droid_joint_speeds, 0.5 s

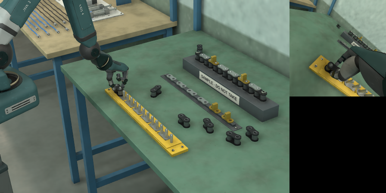R joints 9 37 132 -28 10, 518 -50 50, 5 9 -99, 96 -28 2, 14, tips 15 26 124, 15 64 126, 7 45 62. Torso joints 743. Base. Camera -566 -1304 950, 60 62 -50, 70 -72 -5

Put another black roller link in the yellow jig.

[0.00, -0.01, 0.00, 0.01, 0.00, 0.78, 0.000, -0.008, 0.000, 0.000, 0.015, 0.000, 0.000, -0.001, 0.016, 0.000, 0.000, 0.000, 0.000]
